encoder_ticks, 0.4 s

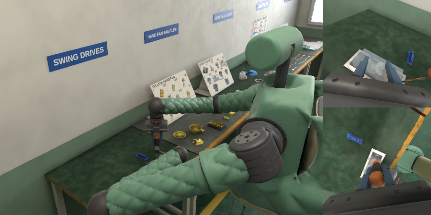R joints 49 42 -57 125 -113 109 136, 605 -144 181, 0 0 -100, -91 -42 0, 29. L joints 62 22 -102 120 3 -103 -74, 620 -56 65, 81 11 -57, 14 -99 0, 48. Torso joints 737. Base. Camera 14 1001 1022, 39 -80 -45, -90 -44 0
2610,2525,1402,3470,759,3285,3590,29,2753,2298,882,3411,2084,874,1211,48,737,0,0,2048

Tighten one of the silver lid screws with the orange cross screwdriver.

2641,2537,1371,3473,775,3265,3581,0,2752,2299,882,3411,2086,875,1210,48,737,0,0,2048
